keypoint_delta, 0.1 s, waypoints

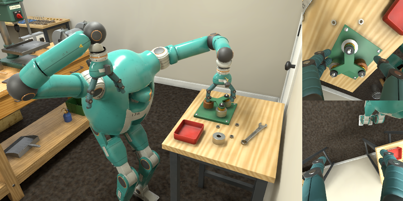R -191 430 789, 0 100 0, 68 0 73, 126, tips 0 -75 146, 12 74 147, -12 74 147. L 318 630 1077, 0 100 1, -100 0 -3, 104, tips 0 61 145, 12 -60 147, -12 -60 146. Base. Camera 1591, -3 50 87, 100 5 0

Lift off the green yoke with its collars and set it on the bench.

R500500500499500500499500500 L500500530500499537500501463t500500500i500500500m500499500 B500500500
